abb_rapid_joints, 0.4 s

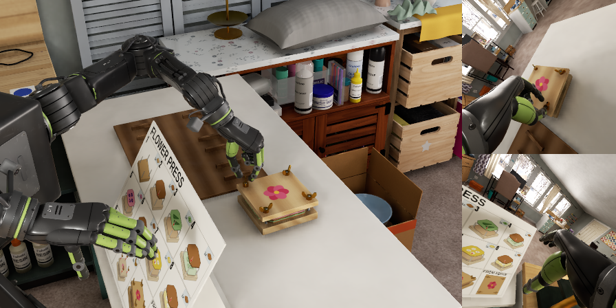R joints 139 58 -114 129 72 -43 57, 451 -118 267, 36 21 -91, 78 46 42, 96, tips 15 -12 123, 21 106 124, 4 107 125, -13 107 122, -28 105 102. L joints 116 89 -112 124 65 -68 50, 421 393 86, -1 -1 -100, -98 -19 1, 5, tips 15 -33 124, 21 -61 125, 7 -44 74, -10 -40 66, -21 -39 59. Torso joints 304. Base. Camera 918 -630 870, -39 75 -54, 90 44 -4
T_ROB_R: MoveAbsJ [138.6,58.3,-114.4,129.2,72.5,-43.0,56.5], vmax, fine, tool0;
T_ROB_R: g_MoveTo 96.0;
T_ROB_R: Set_thumb [15.0,-12.4,122.8];
T_ROB_R: Set_index [21.2,105.9,124.1];
T_ROB_R: Set_middle [4.1,106.6,125.2];
T_ROB_R: Set_ring [-12.7,106.7,121.7];
T_ROB_R: Set_little [-28.0,104.7,101.9];
T_ROB_L: MoveAbsJ [115.6,89.3,-111.6,123.5,65.4,-68.0,50.1], vmax, fine, tool0;
T_ROB_L: g_MoveTo 4.7;
T_ROB_L: Set_thumb [15.1,-32.6,124.2];
T_ROB_L: Set_index [21.0,-61.0,125.2];
T_ROB_L: Set_middle [6.5,-43.7,73.8];
T_ROB_L: Set_ring [-9.7,-40.1,65.9];
T_ROB_L: Set_little [-21.5,-39.3,59.1];
Set_torso [304.0];
Set_base [0.0,0.0,0.0];

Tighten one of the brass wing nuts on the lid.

T_ROB_R: Set_thumb [14.3,-12.2,123.3];
T_ROB_R: Set_index [21.2,106.0,124.4];
T_ROB_R: Set_middle [4.1,106.4,125.2];
T_ROB_R: Set_ring [-13.0,106.6,121.8];
T_ROB_R: Set_little [-28.7,105.1,101.9];
T_ROB_L: MoveAbsJ [113.0,92.1,-110.9,116.9,80.8,-56.8,16.3], vmax, fine, tool0;
T_ROB_L: g_MoveTo 4.9;
T_ROB_L: Set_thumb [15.0,-32.8,124.1];
T_ROB_L: Set_middle [6.5,-43.7,73.9];
T_ROB_L: Set_ring [-9.8,-40.3,66.0];
T_ROB_L: Set_little [-21.5,-39.3,59.8];
